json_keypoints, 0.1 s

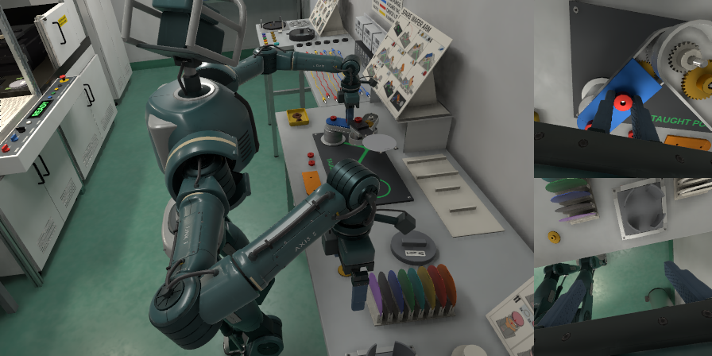R 284 -445 263, 0 0 -100, -1 -100 0, 110. L 526 379 105, 0 -1 -100, -11 -99 1, 24. Base. Camera 137 -890 837, 4 80 -60, 99 -11 -9
{"right": {"points": [283.6, -444.9, 383.1, 284.7, -379.8, 263.2, 283.7, -509.8, 263.1]}, "left": {"points": [526.1, 380.0, 224.8, 523.8, 357.6, 105.0, 528.6, 400.8, 104.7]}, "base": [0.0, 0.0, 0.000]}

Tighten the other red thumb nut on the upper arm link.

{"right": {"points": [283.4, -444.8, 383.0, 284.5, -379.7, 263.1, 283.6, -509.6, 262.9]}, "left": {"points": [526.0, 380.5, 225.0, 524.6, 363.9, 105.2, 528.0, 394.2, 104.9]}, "base": [0.1, -0.1, 0.000]}
